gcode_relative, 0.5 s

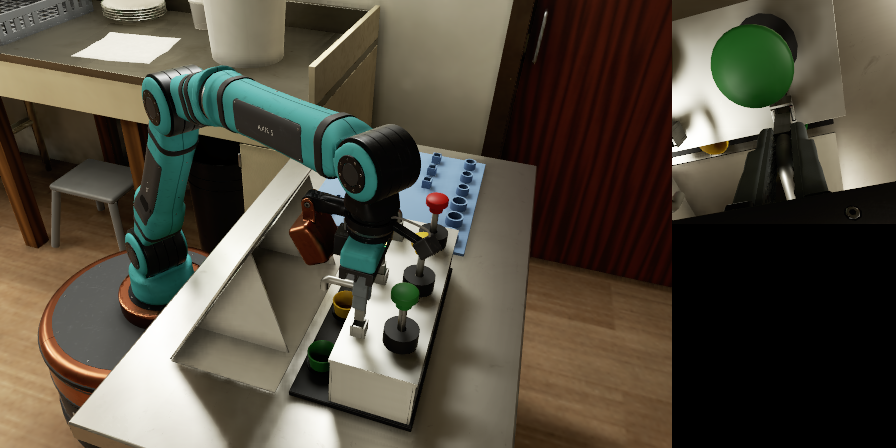R 404 -739 187, -2 1 -100, -56 -83 0, 13. Base. Camera 192 -1305 748, 23 78 -58, 96 -26 3

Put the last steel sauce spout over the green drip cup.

G91 G1 X-0.6 Y0.2 Z-21.6 A0.0 B0.0 C0.0 S0.1
